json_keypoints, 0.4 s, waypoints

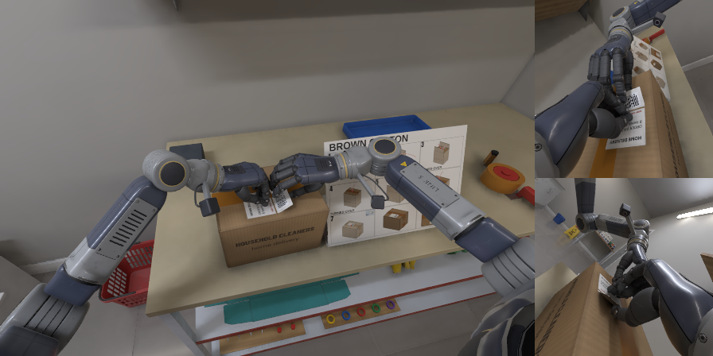R 498 -112 206, 18 64 -75, -15 77 62, 28, tips 16 24 125, 21 67 125, 4 67 125, -13 68 121, -27 70 109. L 493 -62 190, 3 -33 -94, -36 88 -31, 0, tips 13 -50 121, 21 -50 125, 3 -49 123, -13 -51 121, -28 -53 109. Base. Head -9 44. Camera 113 -14 646, 70 -11 -70, -16 -99 0
{"right": {"points": [476.2, -188.0, 296.1, 501.6, -130.0, 191.4, 494.5, -93.3, 220.8], "thumb": [16.2, 24.3, 124.9], "index": [21.4, 66.7, 125.0], "middle": [3.7, 66.9, 125.3], "ring": [-12.7, 67.6, 121.2], "little": [-27.5, 69.6, 109.2]}, "left": {"points": [489.6, -22.9, 303.8, 489.4, -53.2, 187.3, 496.7, -70.8, 193.5], "thumb": [12.9, -49.9, 120.5], "index": [20.9, -50.1, 125.2], "middle": [3.0, -49.0, 123.1], "ring": [-12.6, -51.3, 121.2], "little": [-27.7, -52.8, 109.4]}, "base": [0.0, 0.0, 0.000], "head": [-0.159, 0.775]}

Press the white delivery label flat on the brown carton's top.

{"right": {"points": [477.6, -197.2, 302.9, 502.8, -138.4, 198.8, 495.9, -103.1, 227.2], "thumb": [15.3, 26.6, 124.0], "index": [21.5, 66.8, 124.9], "middle": [3.7, 67.0, 125.3], "ring": [-12.7, 67.7, 121.2], "little": [-27.5, 69.7, 109.2]}, "left": {"points": [491.6, -22.1, 298.0, 490.4, -51.7, 181.2, 497.8, -69.3, 187.3], "thumb": [14.5, -48.0, 119.5], "index": [22.6, -47.6, 124.6], "middle": [3.7, -49.2, 124.1]}}
